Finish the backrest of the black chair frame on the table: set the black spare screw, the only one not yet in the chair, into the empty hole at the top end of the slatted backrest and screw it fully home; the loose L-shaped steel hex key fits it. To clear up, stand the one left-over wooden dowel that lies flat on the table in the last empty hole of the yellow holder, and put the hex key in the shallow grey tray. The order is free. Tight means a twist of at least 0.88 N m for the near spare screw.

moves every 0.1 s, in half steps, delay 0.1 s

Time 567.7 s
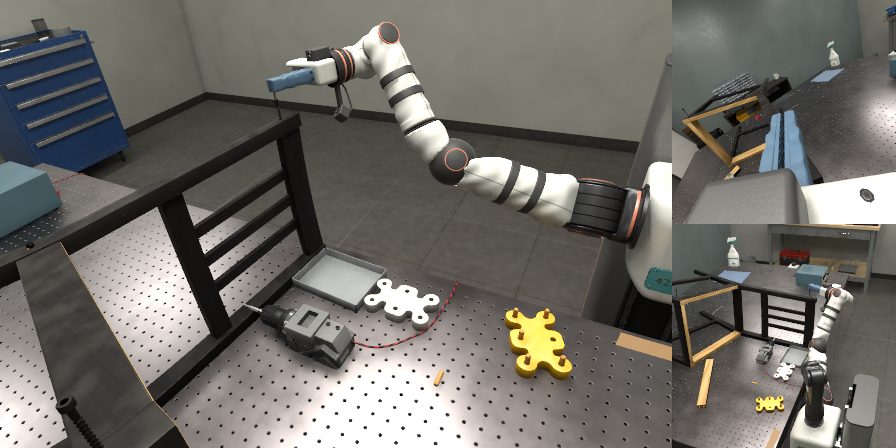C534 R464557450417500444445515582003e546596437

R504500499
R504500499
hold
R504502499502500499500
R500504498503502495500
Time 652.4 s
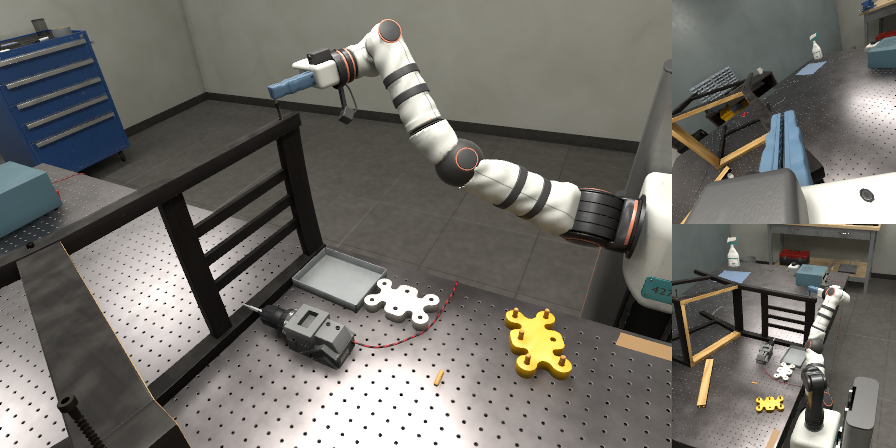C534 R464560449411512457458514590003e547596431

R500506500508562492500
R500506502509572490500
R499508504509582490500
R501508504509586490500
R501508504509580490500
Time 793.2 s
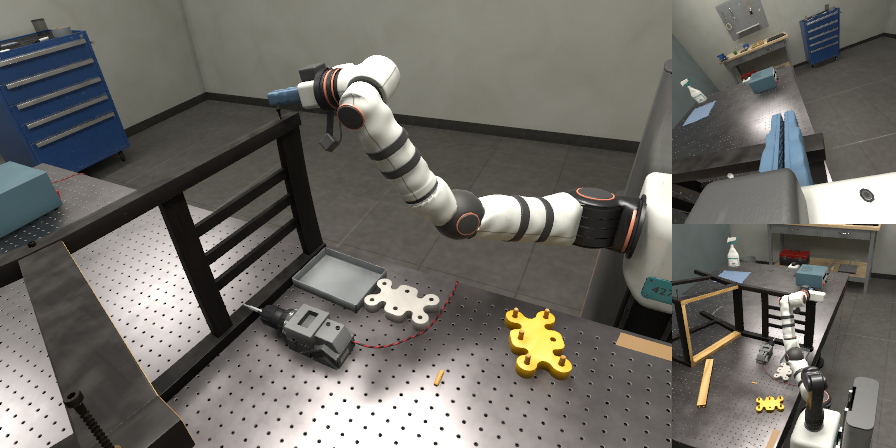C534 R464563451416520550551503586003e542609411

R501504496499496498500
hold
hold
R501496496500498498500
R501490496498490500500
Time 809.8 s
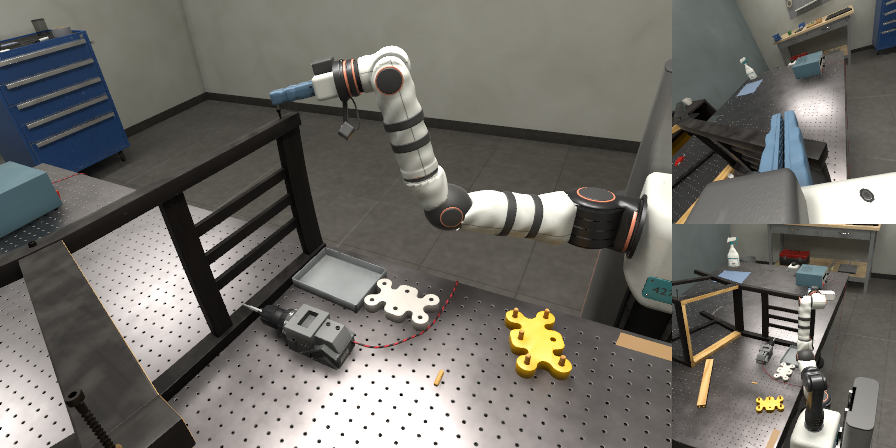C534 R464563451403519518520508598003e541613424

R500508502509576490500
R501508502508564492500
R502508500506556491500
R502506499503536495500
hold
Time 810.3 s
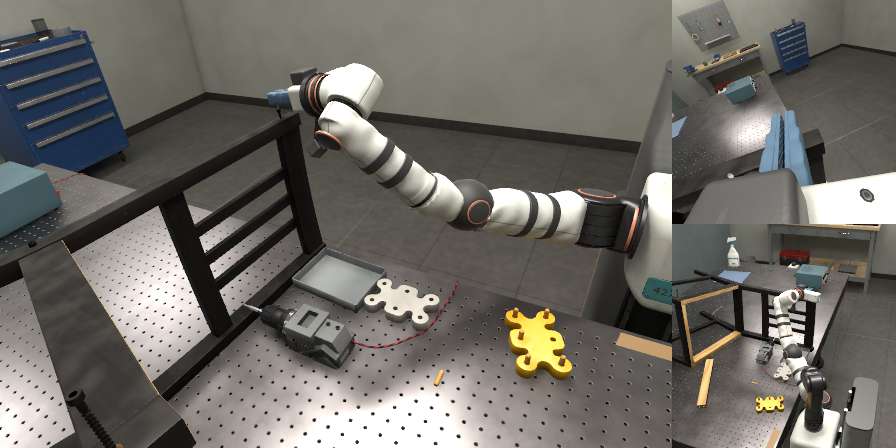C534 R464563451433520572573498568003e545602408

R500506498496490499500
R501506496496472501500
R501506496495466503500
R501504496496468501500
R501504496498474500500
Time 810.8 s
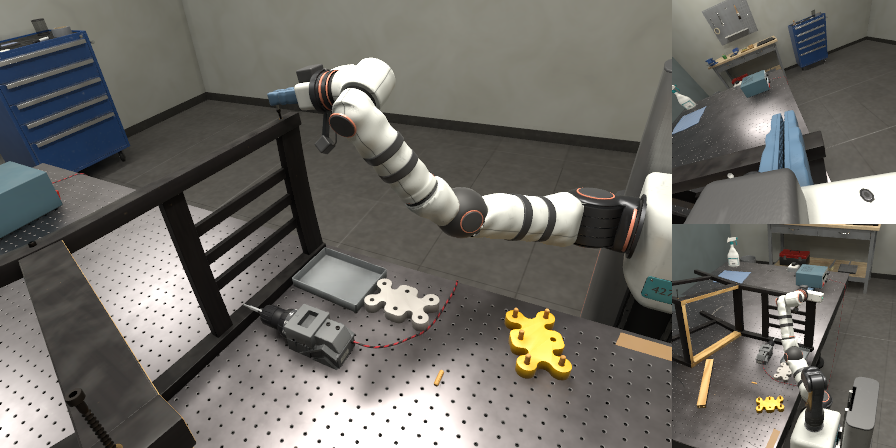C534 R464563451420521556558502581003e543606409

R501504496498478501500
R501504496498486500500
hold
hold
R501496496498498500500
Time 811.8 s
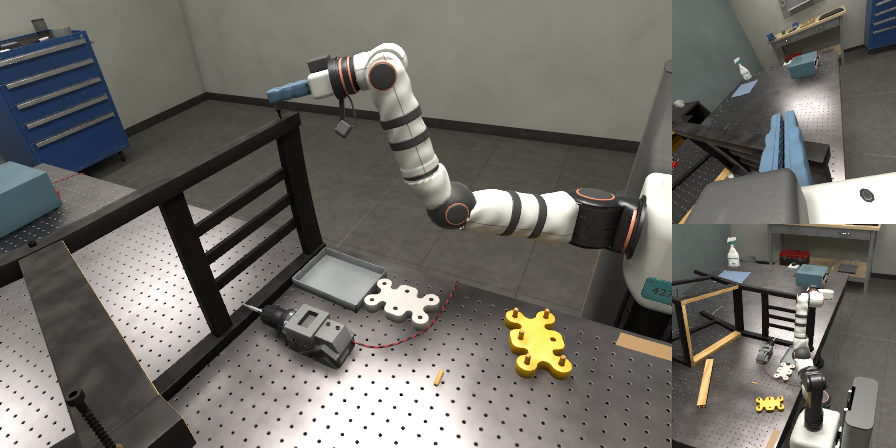C534 R463562450402518497499510599003e542608424

R511494496488424516500
R511494496490446518500
R507496497490462518500
R504498499488466518500
R506500501486468515500
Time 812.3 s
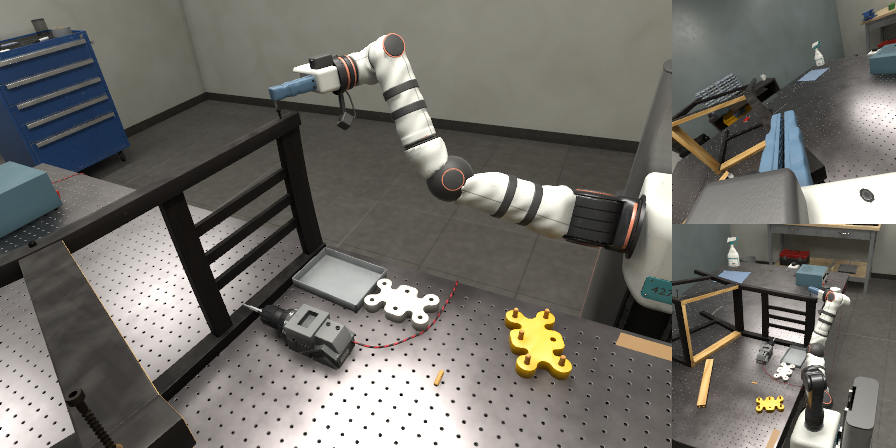C534 R464561450413502451451515586003e544604435

R506500501489470514500
R504502499494484509500
R507502496499500504500
R504504493502504500500
R503502495
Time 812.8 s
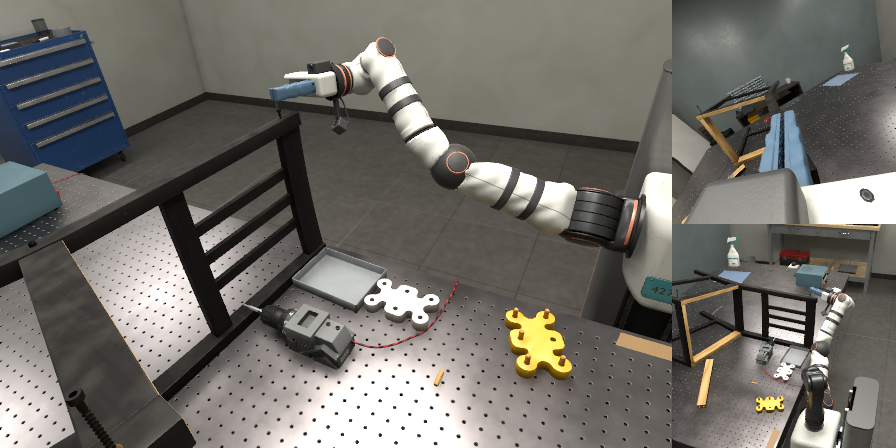C534 R465562450422492438438515577003e546602440

hold
hold
R502504499500502500500
R502504499500504498500
R505504497500506498500
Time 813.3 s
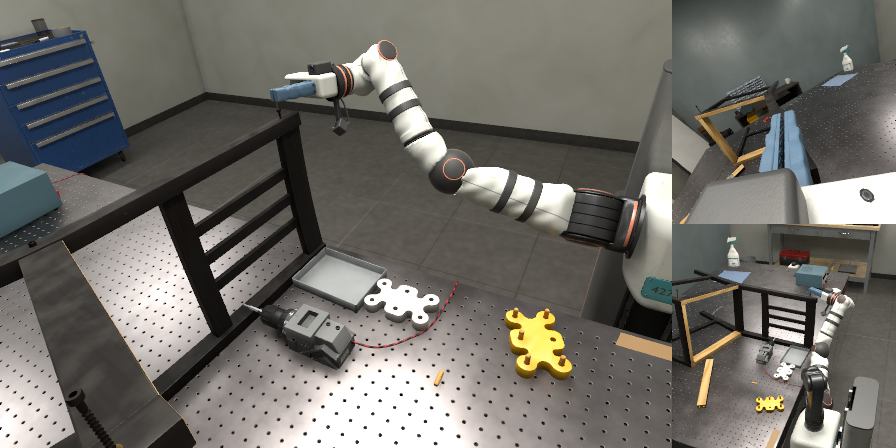C534 R465562450421491439438515577003e546603440

R505502497502506499500
R504502499505504497500
R505502497503504497500
R503504497503504495500
R503502497506502493500
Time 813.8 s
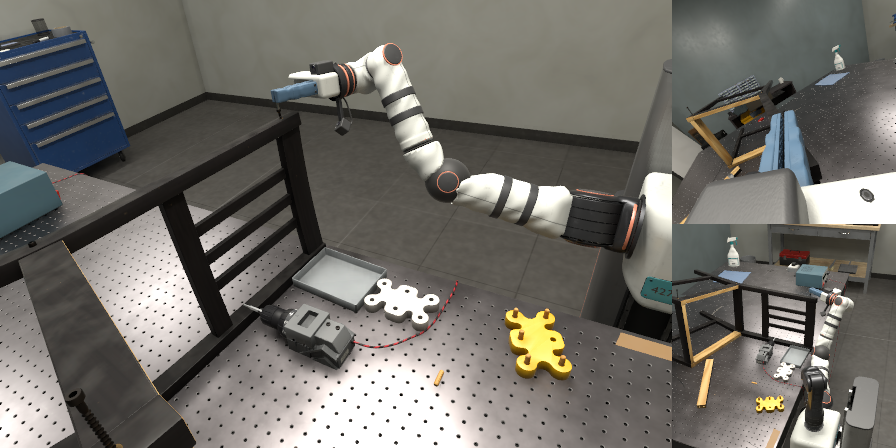C534 R465562450418496443443515581003e545608441

hold
hold
hold
R500504498503502495500
R501506496507502489500
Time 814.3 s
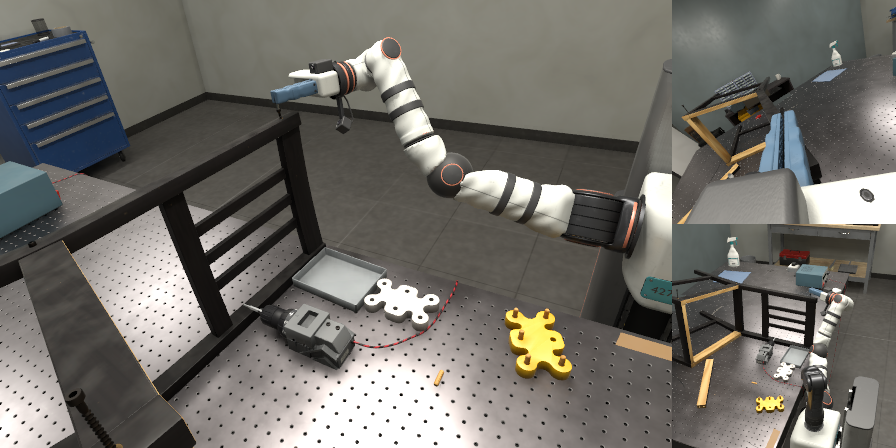C534 R465563450418500443444515581003e546603438

R499506496509504490500
R499506496509508488500
R499506496507516487500
R499506498507528489500
R498506500509540490500
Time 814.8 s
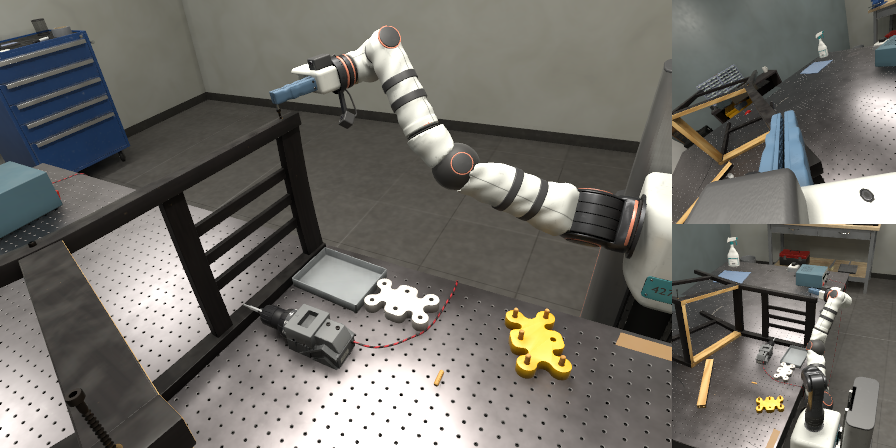C534 R465563450413510452454515587003e547598434

R499506498508548492500
R500506498508554494500
R498506500508564492500
R498508501509578490500
R498508501509586490500
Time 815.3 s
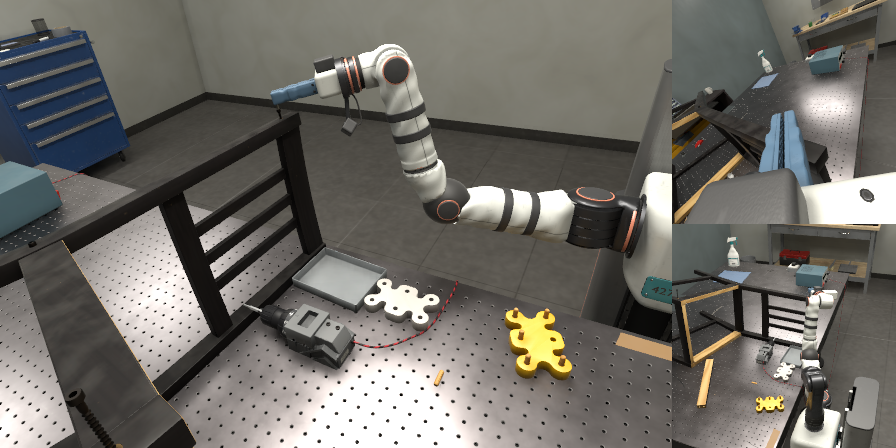C534 R464563451402518511512509599003e541613424

R500508502509586488500
R500508502509574490500
R501508502506564491500
R502508500504556491500
R502506499503536495500
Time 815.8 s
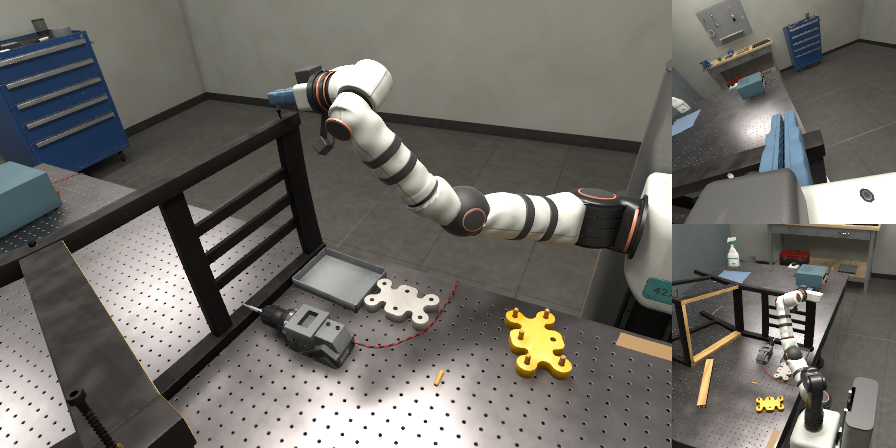C534 R464563451431521570571499570003e545602408

R500506498500512498500
R500506498498488500500
R500506498496472501500
R501506496496466501500
R501504496496470501500
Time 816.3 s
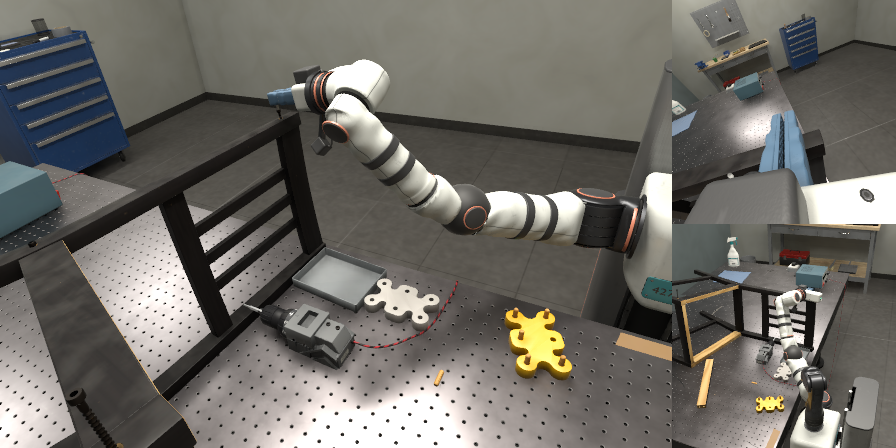C534 R464563451422521559560501580003e543606409

R501504496498474501500
R501504496498478501500
R501504496498486500500
hold
hold
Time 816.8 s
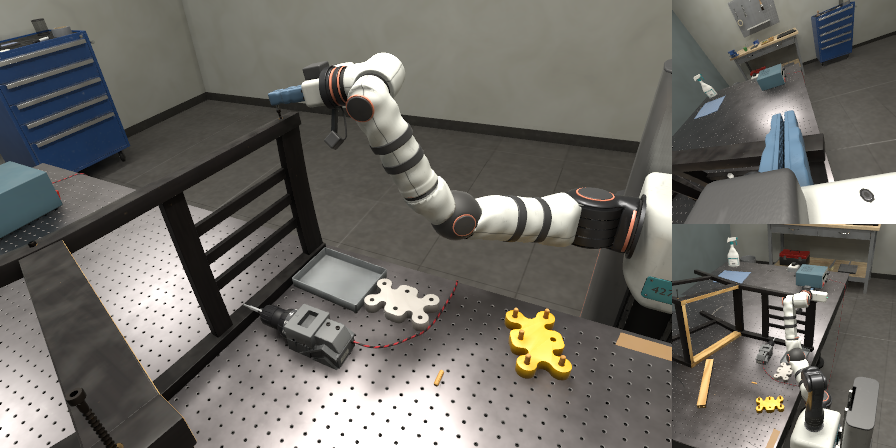C534 R464563451413520545546504589003e542609412

R501496496499498498500
R501490496498490500500
R499490498493456504500
R499494496490422508500
R505494497489410512500
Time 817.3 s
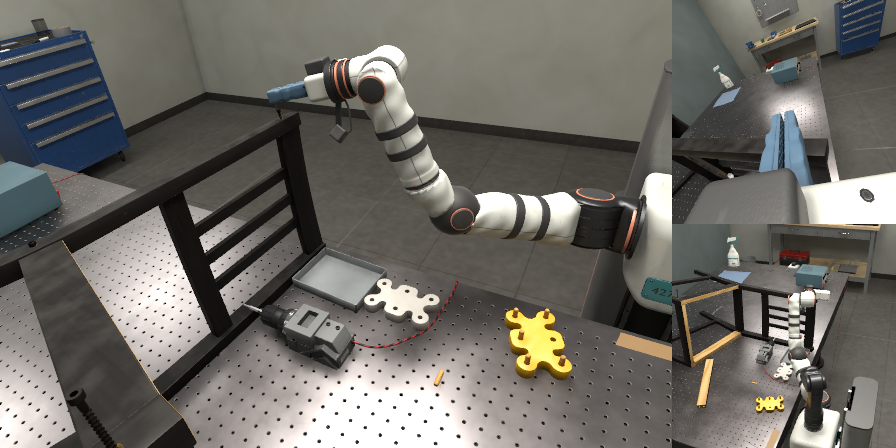C534 R463562450403520515517508598003e542608419

R509494498491410514500
R509494496490422516500
R509494496488444518500
R507496496488464516500
R505498497490470516500
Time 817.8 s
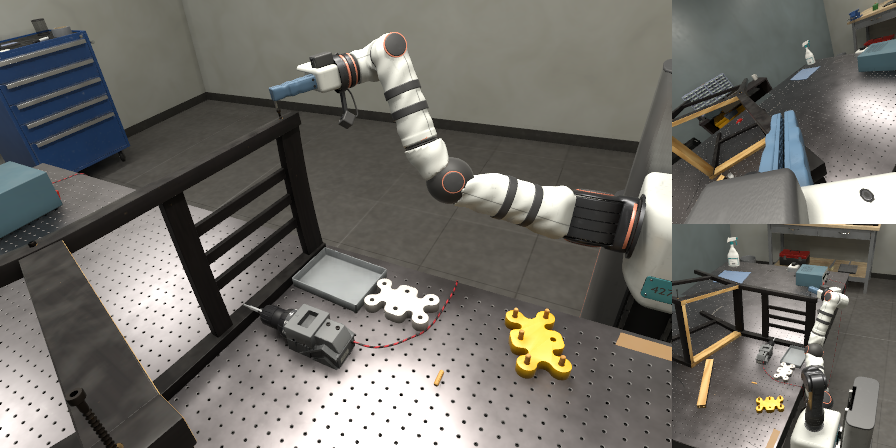C534 R464561450411505454455515588003e544604435

R504500501488470516500
R505500503488470516500
R506500501491476512500
R507502497495492505500
R507504496500502502500
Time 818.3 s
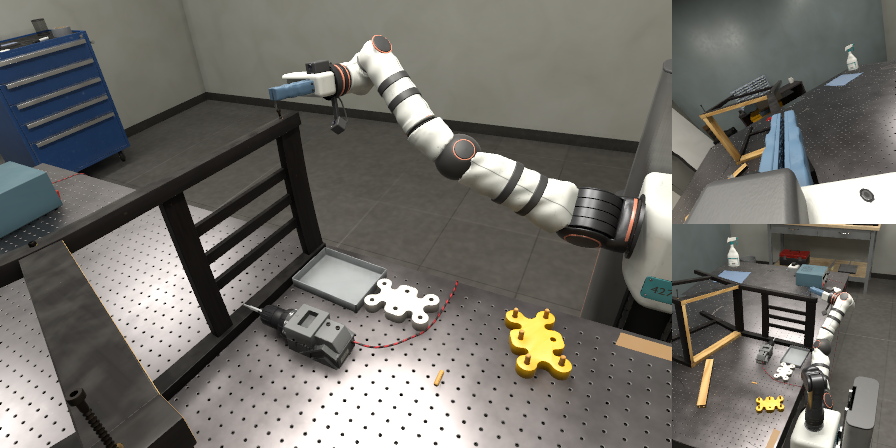C534 R465561451424490436435516575003e548598441

R504504493
hold
hold
hold
R501502496500504500500
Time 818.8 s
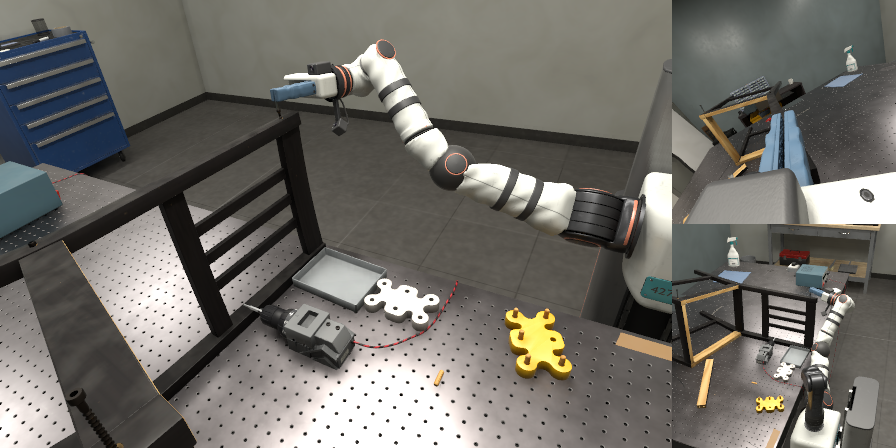C534 R465562450423490437436515575003e547601441

R503504497
R505502497502504499500
R506502499502504499500
R505502497503504497500
R505502497503504497500
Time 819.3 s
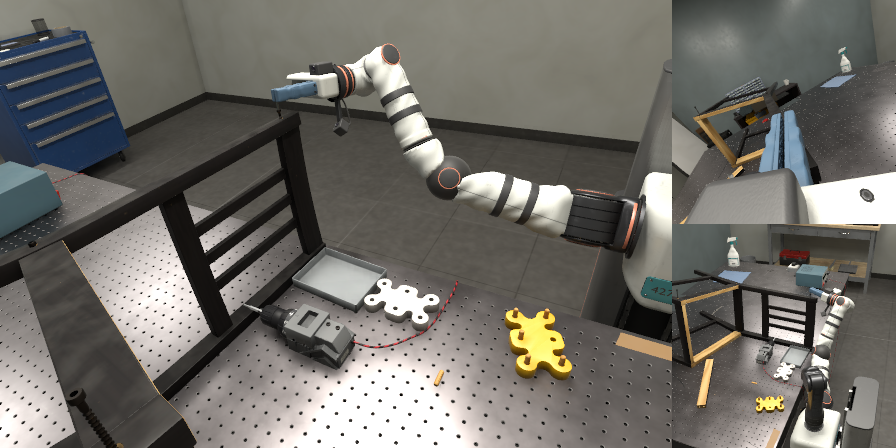C534 R466562451420492440440515578003e545607441

R503502497505504495500
R503502497506504493500
hold
R503500497
hold
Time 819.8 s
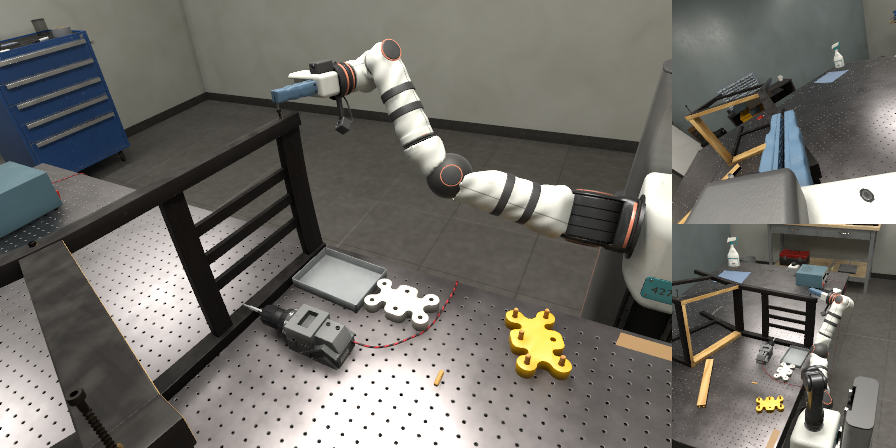C534 R465562450419496442442515580003e545605439

hold
R501504496506502493500
R499506494509506488500
R499506494509506488500
R499506496509508488500
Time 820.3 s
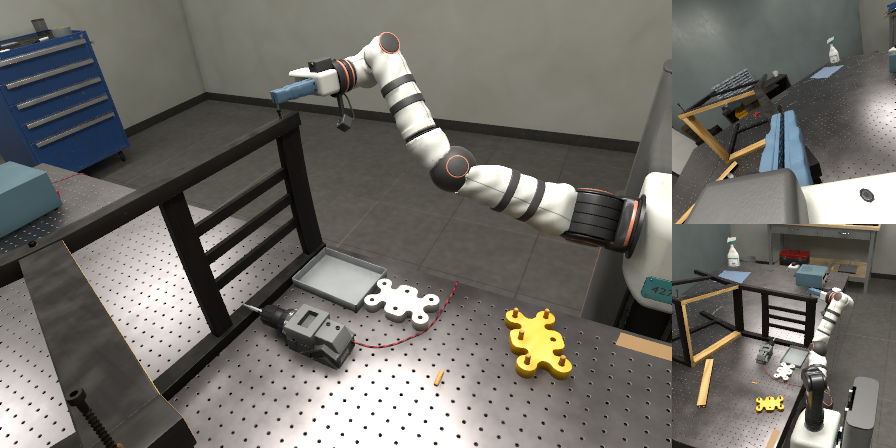C534 R465563450417504445446515583003e547598436

R499506496509516488500
R499506498507528487500
R498508500507540489500
R499506498506548491500
R499506498508554494500
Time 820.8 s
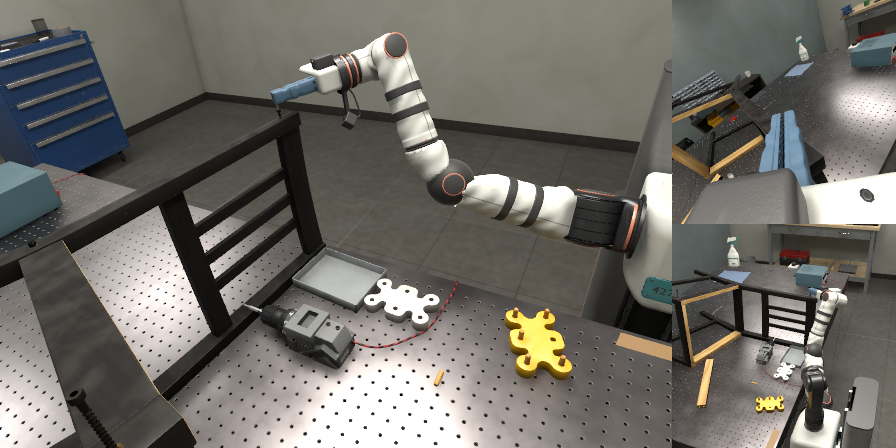C534 R464563450405514472474513596003e543608432

R499506498508564492500
R498508500509578490500
R498508501509586488500
R500508502509586488500
R500508502509576490500
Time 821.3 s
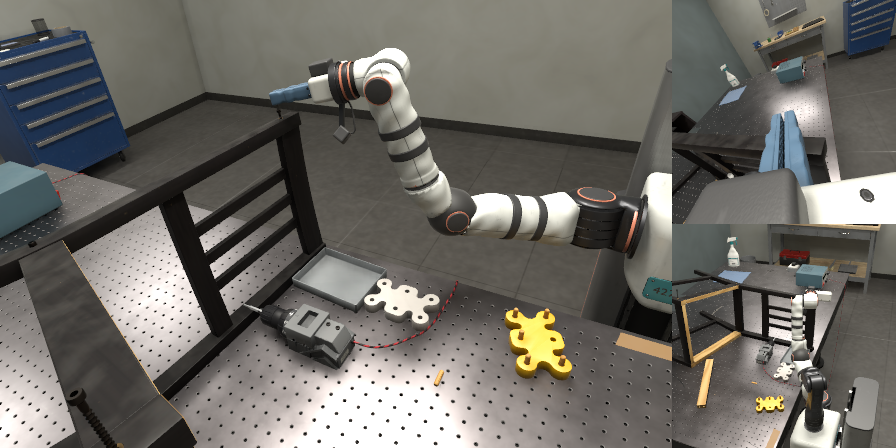C534 R464563451411520542543505590003e542610413

R501508502506564491500
R502508500506556491500
R502506499503536495500
hold
R500506498496488499500
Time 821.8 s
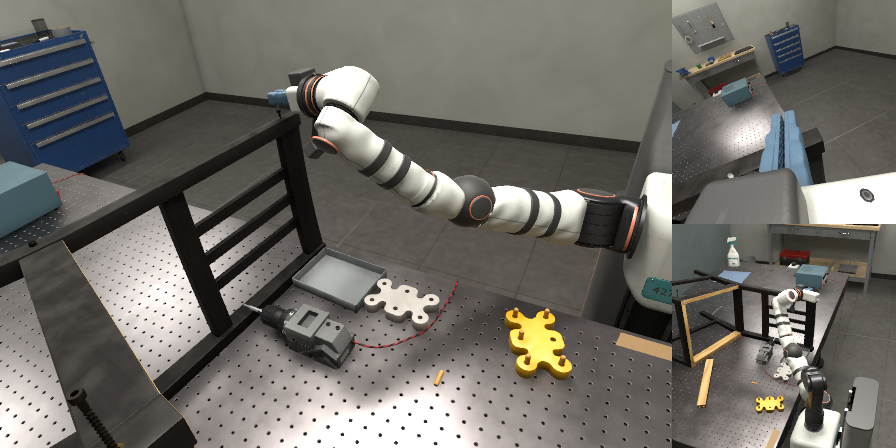C534 R464563451434520572574499567003e546600408

R500506498496472501500
R501506496496466501500
R501504496498470501500
R501504496498474501500
R501504496498478501500
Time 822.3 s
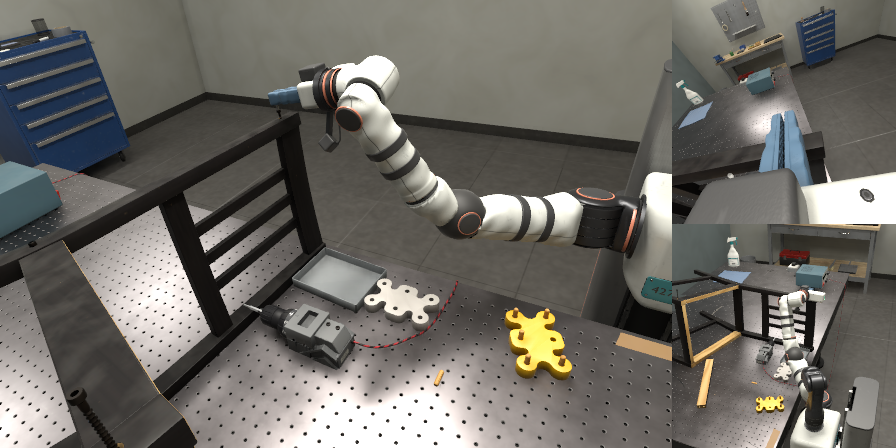C534 R464563451417520552554502584003e543607410

R501504496498486500500
hold
hold
R501496496498498500500
R501490496498490500500
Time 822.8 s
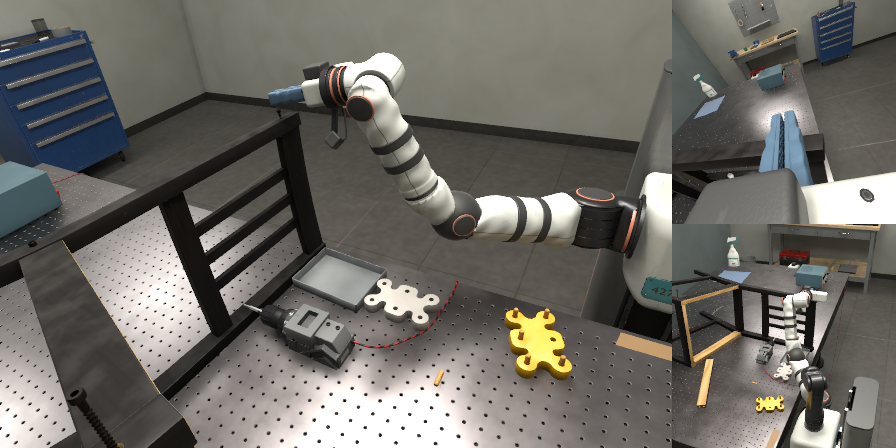C534 R464563451413520545546503589003e542609412

R499492498493456503500
R499494496488422507500
R502494499489410512500
R507494497491414514500
R509494496491424514500
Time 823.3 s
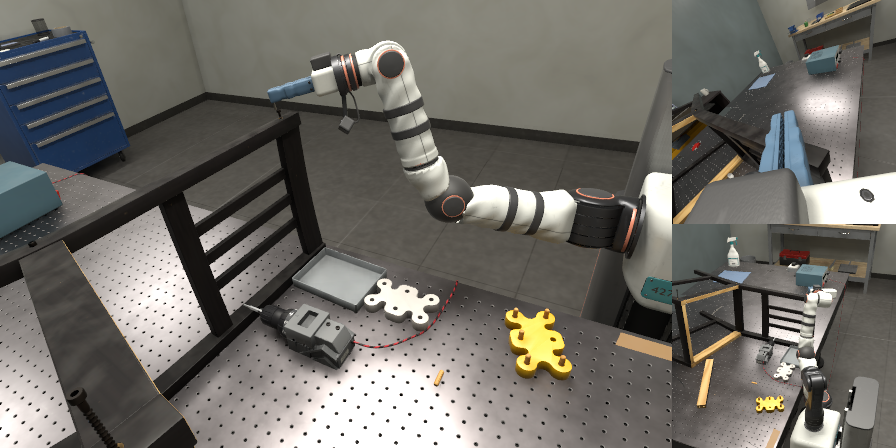C534 R463562450403516482484512598003e542607428

R511494496490444516500
R509496496488462518500
R506498499488468518500
R503500503488470516500
R505500503488470516500
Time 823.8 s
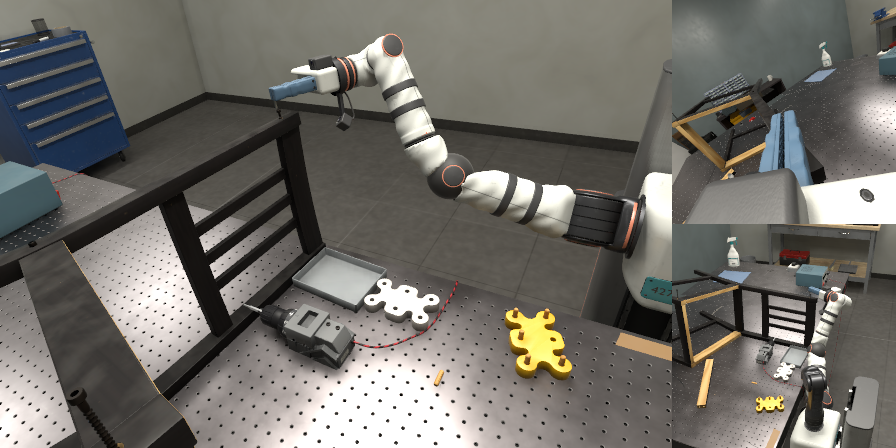C534 R465561450417497444444516582003e546602438

R506500499491476514500
R505502497
R505504497500502500500
R505504495
hold
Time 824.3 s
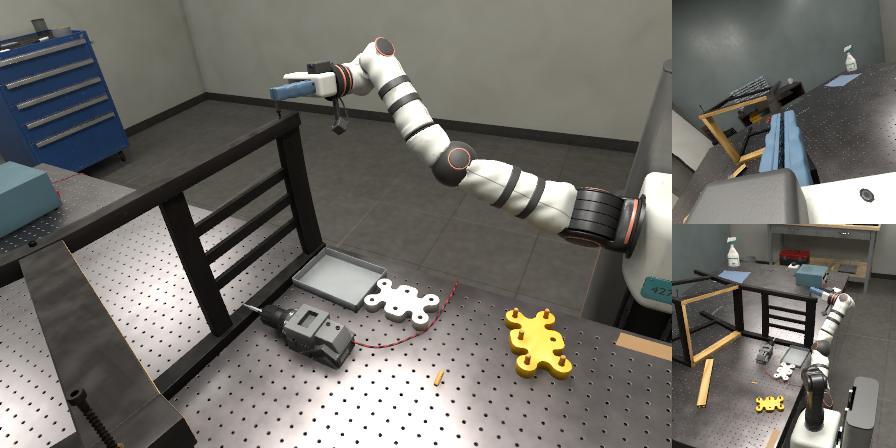C534 R465561451423491437436515576003e548599440

hold
hold
R502502499500502500500
R503504497500504500500
R505502497500504500500
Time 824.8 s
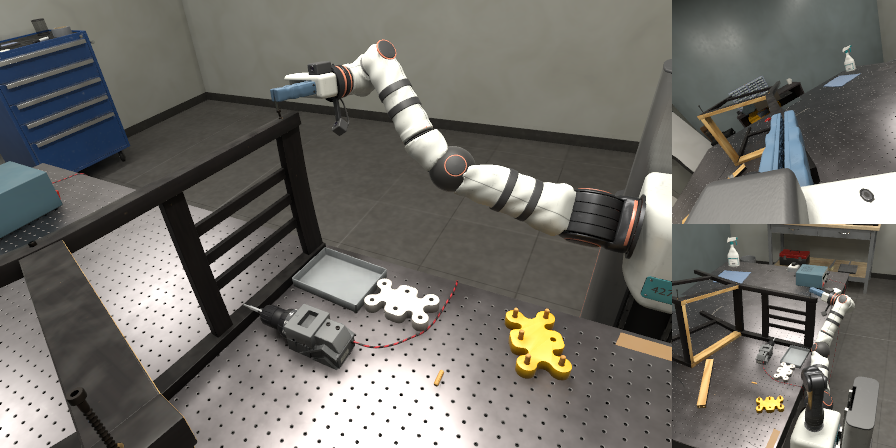C534 R465562451422490438437516576003e546604441

R505502497502504499500
R505502497503506497500
R505502497503504497500
R503504497505504495500
R503502497506504493500
